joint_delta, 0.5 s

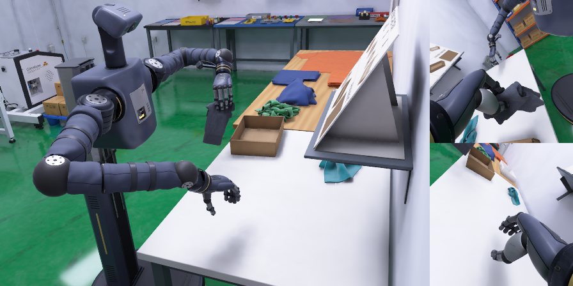R joints 69 80 -86 115 109 -36 -41, 452 -257 908, 9 15 -99, 49 85 17, 52, tips 15 13 125, 21 80 125, 4 80 125, -13 81 122, -27 83 109. L joints 55 86 -48 129 -51 60 130, 352 214 1048, 4 -24 -97, -10 96 -24, 9, tips 14 -28 125, 21 -52 126, 4 -50 127, -13 -48 122, -28 -49 109. Torso joints 683. Base. Camera 714 -1205 1575, -24 87 -42, 97 23 -8

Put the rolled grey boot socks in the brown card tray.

R498494500490505497494499t500500500i500500500m500500500r500500500l500500500 L501486499489492507506491t502483495i499508497m501507497r500500500l501500500 B538501509
